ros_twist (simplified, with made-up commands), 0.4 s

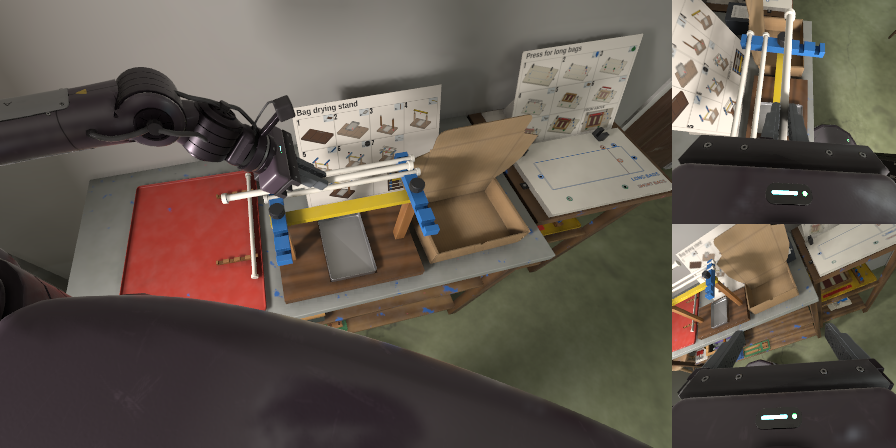R 320 -525 404, 64 42 -64, 33 -91 -26, 110. L 445 153 354, 35 -61 -71, -87 -49 0, 11. Base. Head 17 60. Camera 116 19 806, 47 15 -87, 30 -96 0

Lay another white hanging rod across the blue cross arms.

right_twist: {linear: {x: 0.000, y: -0.002, z: -0.001}, angular: {x: 0.00, y: 0.00, z: 0.00}}
right_gripper: {position: 0.110}
left_twist: {linear: {x: -0.010, y: -0.153, z: -0.136}, angular: {x: 0.01, y: 0.00, z: -0.01}}
left_gripper: {position: 0.000}
cmd_vel: {linear: {x: 0.000, y: 0.000}, angular: {z: 0.000}}
head: {pan: 0.00, tilt: 0.00}
